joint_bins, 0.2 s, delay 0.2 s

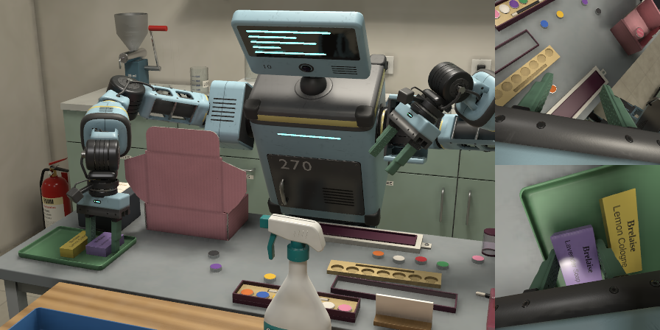R joints -34 136 53 79 108 -69 27, 622 -364 897, 13 -1 -99, -1 -100 1, 52. L joints 136 69 -71 115 121 -79 4, 447 233 1104, 20 -58 -79, -79 -57 22, 70. Torso joints 347. Base. Camera 1773 400 1514, -90 -32 -31, -33 94 -1

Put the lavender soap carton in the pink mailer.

138 128 130 127 132 117 126 108 128 128 128 128 128 128 128 162 128 128 128 128
